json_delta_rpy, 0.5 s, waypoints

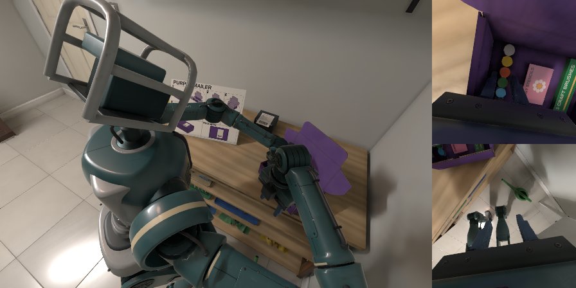R 328 -219 242, 0 1 -100, -1 -100 -1, 52. L 586 -31 22, 28 -1 -96, -6 -100 -1, 30. Base. Camera 38 -385 776, 35 62 -71, 88 -47 3

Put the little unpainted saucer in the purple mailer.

{"right": {"position": {"x": 0.0, "y": 0.0, "z": -0.2}}, "left": {"position": {"x": -1.3, "y": 0.5, "z": 33.7}, "grip": 0.28}, "base": {"forward": 0.0, "left": -0.1, "turn_left": 0.0}}
